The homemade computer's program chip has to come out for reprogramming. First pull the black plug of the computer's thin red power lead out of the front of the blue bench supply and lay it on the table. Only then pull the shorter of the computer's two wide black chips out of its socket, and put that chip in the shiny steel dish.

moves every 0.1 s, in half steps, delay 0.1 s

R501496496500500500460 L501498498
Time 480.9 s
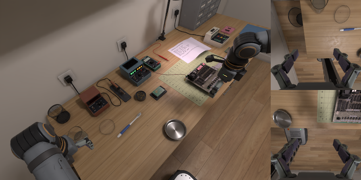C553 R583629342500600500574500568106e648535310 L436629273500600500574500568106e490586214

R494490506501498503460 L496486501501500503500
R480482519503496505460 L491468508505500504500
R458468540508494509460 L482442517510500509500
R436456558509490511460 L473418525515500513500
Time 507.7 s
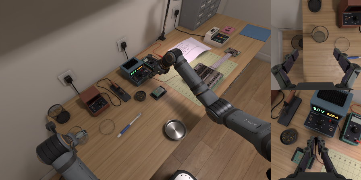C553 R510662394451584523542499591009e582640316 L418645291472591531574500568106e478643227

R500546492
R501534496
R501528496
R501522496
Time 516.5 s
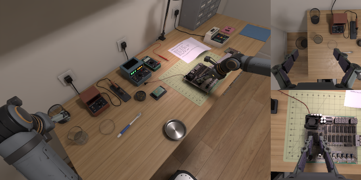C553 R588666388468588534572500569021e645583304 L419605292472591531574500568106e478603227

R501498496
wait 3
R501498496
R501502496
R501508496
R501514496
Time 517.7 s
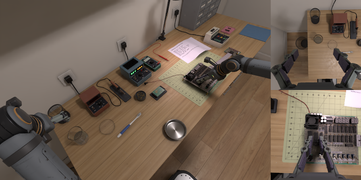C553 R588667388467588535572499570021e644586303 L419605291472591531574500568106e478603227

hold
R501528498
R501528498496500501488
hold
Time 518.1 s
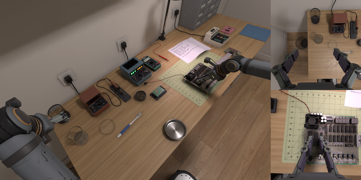C553 R588667388467588535572499570021e644586303 L418605291472591531574500568106e478603227

hold
hold
hold
hold
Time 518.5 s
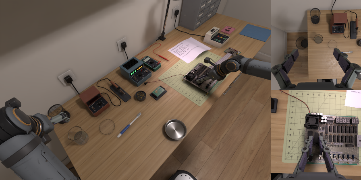C553 R588667388467588535572499570014e644587303 L418605291472591531574500568106e478603227

hold
hold
R501528496 L501500504
R501530496
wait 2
R501522496
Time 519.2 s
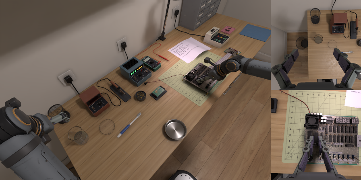C553 R588667388467588535572499570013e644587303 L418605291472591531574500568106e478603227

R501516498496502499500
R501510498490502493500
R498504499482502484500
R497504501477500478500
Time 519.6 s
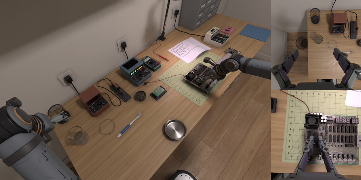C553 R588667388472591530572499569013e643587304 L418605292472591531574500568106e478603227

R497504501475500478500
R497504501475500478500 L501498496
R496504501477500478500
R496504499483500482500
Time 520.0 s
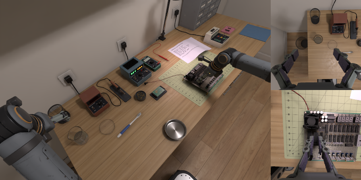C553 R588667389483597518572500569013e633595307 L419605292472591531574500568106e478603227

hold
hold
hold
hold
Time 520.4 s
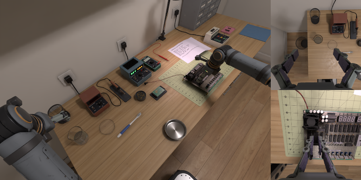C553 R587667389487598515572499569013e629597308 L419605292472591531574500568106e478603227

R501502496497500497500 L501500498
R499500497494500494500
R499500497490500491500
R499500497488500490500
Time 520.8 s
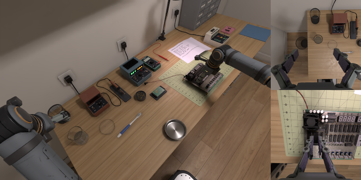C553 R587667389489599512572499569013e627598309 L419605292472591531574500568106e478603227

R499500497488500490500
R499500497488500490500
hold
hold
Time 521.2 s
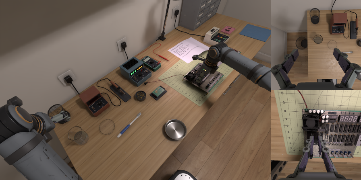C553 R587667390494600506572500569013e621599311 L419605292472591531574500568106e478603227

hold
hold
R501504498499500497500
R501504498495500494500
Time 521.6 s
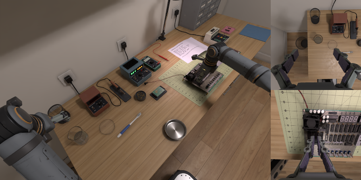C553 R587667389495600505572500569008e620599311 L419605291472591531574500568106e478603227

R501504498494500494500
R499504497495500494500
R499504497497500497500
hold
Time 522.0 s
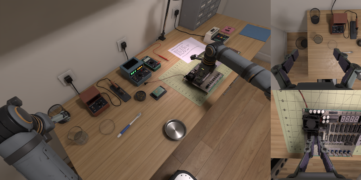C553 R587667390499600502572500569008e616600313 L418605292472591531574500568106e478603227

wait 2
R501500498
R501496498500500500512
R501490498
R503486499501500503500
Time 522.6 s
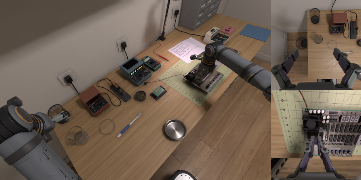C553 R587667390499600501572500569008e616600313 L419605292472591531574500568106e478603227

R506486495512500510500
R508490494519500519500
R509496490525500527500
R507498492528500530500
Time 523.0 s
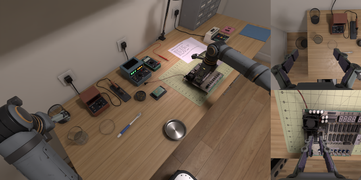C553 R587665390493599508572499569020e626597310 L418605292472591531574500568106e478603227

R507498492530502532500
R505498491530502532500
R505498491527500529500
R503498490521500525500
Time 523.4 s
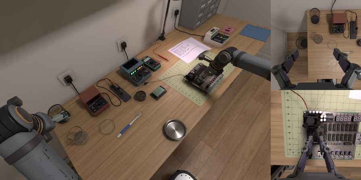C553 R589666388475593527573500569020e641588305 L419605292472591531574500568106e478603227

R502498492516500517500
hold
hold
hold
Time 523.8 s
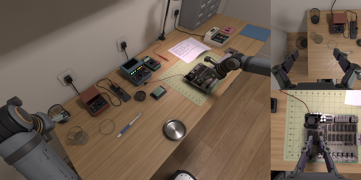C553 R589666388468589533573501569020e645583304 L419605292472591531574500568106e478603227

hold
R498498499
R498498499502498501500
hold
hold
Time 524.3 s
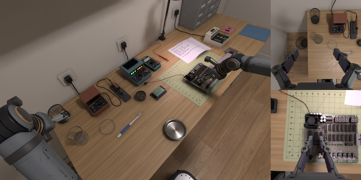C553 R589666388467589533572501569020e645583304 L419605292472591531574500568106e478603227

hold
R499500497
R499504497
R499510497
R501516498
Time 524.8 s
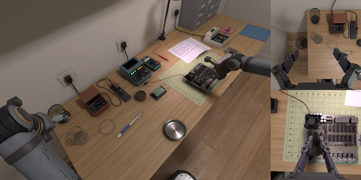C553 R589666388467588534572500569020e645584304 L419605292472591531574500568106e478603227

R501520498
R501522498
R501524498
R501526498
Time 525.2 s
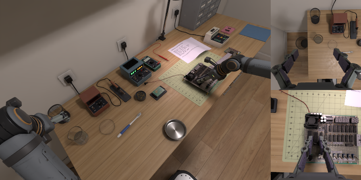C553 R589667388467588534572500570020e644586304 L419605291472591531574500568106e478603227

R501528498
hold
R501528498498500499488
hold
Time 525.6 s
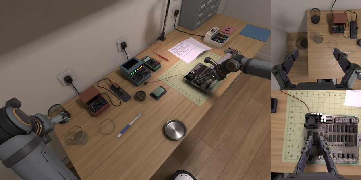C553 R589667388467588535572499570020e644586303 L418605291472591531574500568106e478603227

hold
hold
hold
hold
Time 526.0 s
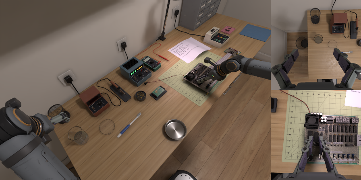C553 R588667388467588535572499570014e644586303 L418605291472591531574500568106e478603227

hold
hold
R500528500496502499495
hold
R500530500
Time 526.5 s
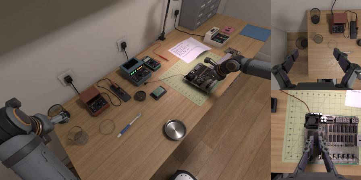C553 R588667388467588535572499570013e644587303 L418605291472591531574500568106e478603227

hold
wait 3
R501522498
R501516498
R500510500490500493500
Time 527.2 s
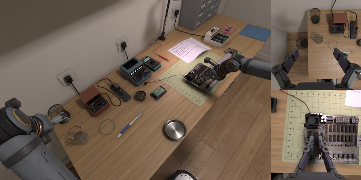C553 R588667388468588535572499570013e644586303 L418605291472591531574500568106e478603227

R499504502482500484500
R497504503477500478500 L500498500
R497504503475502478500
R497504501475500478500
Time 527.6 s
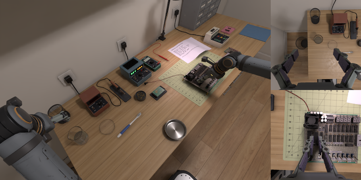C553 R588667389475593526572499570013e638591305 L418605292472591531574500568106e478603227

R498504499474500475500
hold
hold
hold
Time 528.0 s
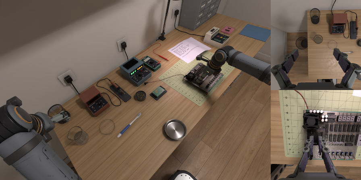C553 R588667389486598515572500570013e629596308 L418605292472591531574500568106e478603227

R499502496498500499500
hold
hold
hold
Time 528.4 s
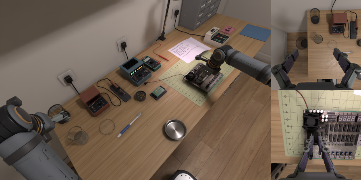C553 R588667389486598514572500570013e629597308 L418605292472591531574500568106e478603227

R499502496495500496500
R499500497492500493500
R499500497490500491500
R499502497488500490500
R499502497488500490500
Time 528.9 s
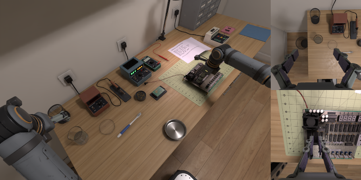C553 R587667390490599510572500569013e625598310 L418605292472591531574500568106e478603226

R499502497488500490500
hold
hold
R499500496499500497500
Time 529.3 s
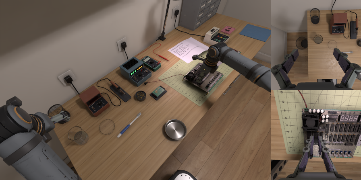C553 R587667390495600505572500569013e620599312 L418605292472591531574500568106e478603227

hold
R501504496500500500497
hold
hold
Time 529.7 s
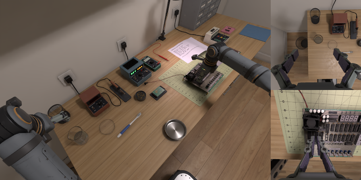C553 R587667390495600505572500570003e620599312 L418605291472591531574500568106e478603227

R501504498500500500508
hold
R501502498
hold
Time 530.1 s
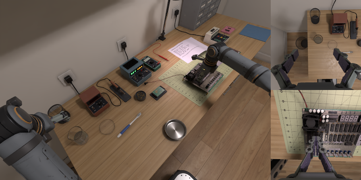C553 R587667390495600505572500570002e619599312 L418605291472591531574500568106e478603227

R501498498
hold
hold
hold
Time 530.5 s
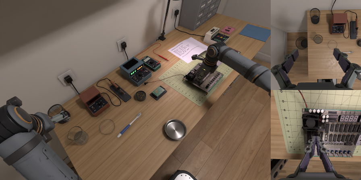C553 R587667390495600505572500570004e620599312 L418605292472591531574500568106e478603227

hold
R501496498
R501494498500500500514
R501488498
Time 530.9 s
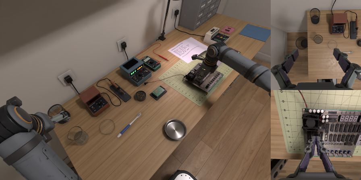C553 R587667390495600505572500570005e620599312 L418605292472591531574500568106e478603227

R501484498502500501500
R503486497510500509500
R504490495517500518500
R505494491524500524500
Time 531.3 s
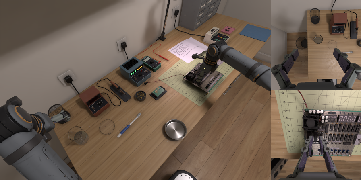C553 R587665390493599507572500570020e625597310 L418605292472591531574500568106e478603226

R505494491527500527500
R503494490529500528500
R503494490527500529500
R500496492525500527500
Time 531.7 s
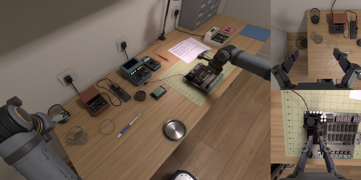C553 R588665389479595523572499569020e640589306 L419605292472591531574500568106e478603226

R500498492520500523500
R500498494514500515500
hold
hold
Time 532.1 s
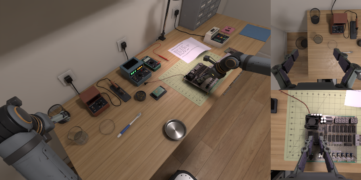C553 R588665388468589533572500569020e645582305 L418605292472591531574500568106e478603226

hold
hold
R506502495
R508506494
hold
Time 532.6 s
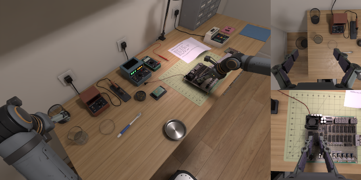C553 R588665388468588534572500569020e646582304 L418605292472591531574500568106e478603226

hold
hold
R501498496
hold
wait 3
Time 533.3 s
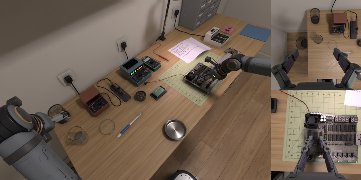C553 R589666388468588534572500569020e646582304 L418605292472591531574500568106e478603226

R501502496
R501508496
R501512496
R501518496
R501522496499500502500
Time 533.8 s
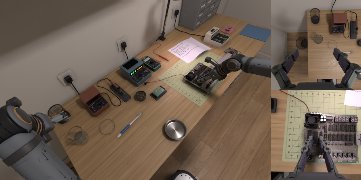C553 R589666388467588535572499569020e645584304 L418605291472591531574500568106e478603227

R501524496
R501524496
R501526496
hold
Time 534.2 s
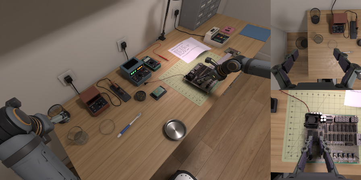C553 R589667388467587535572499569020e645585303 L418605291472591531574500568106e478603227

R503528497
R503528497496500499487
hold
hold
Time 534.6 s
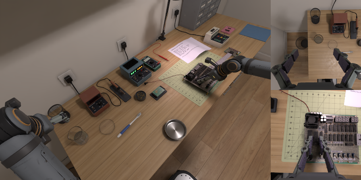C553 R589667388467587535572499570019e645585303 L418605291472591531574500568106e478603227

hold
hold
R503528497
hold
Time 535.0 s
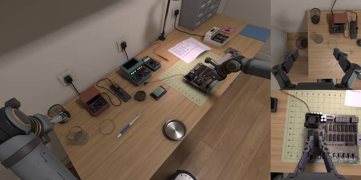C553 R589667388467588535572499570013e645585303 L418605291472591531574500568106e478603227

hold
hold
R503528497
R503530497
hold
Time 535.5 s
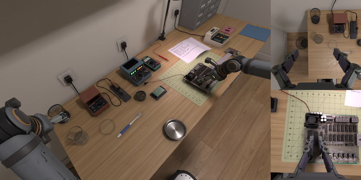C553 R589667388466587535572499570013e645585303 L418605291472591531574500568106e478603227

hold
R503522497
R501516496
R501510498488500490500
R500504500482500484500
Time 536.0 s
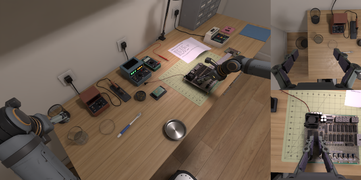C553 R589667388467588535571499570013e645585304 L418605291472591531574500568106e478603227

R499504502475502478500
R497504501475502478500
R497504501476502476500
R498504499476500476500
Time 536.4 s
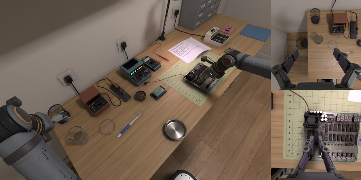C553 R589667389477594524572500570013e637592306 L418605291472591531574500568106e478603227

R499504497481500481500
R499504497
hold
hold
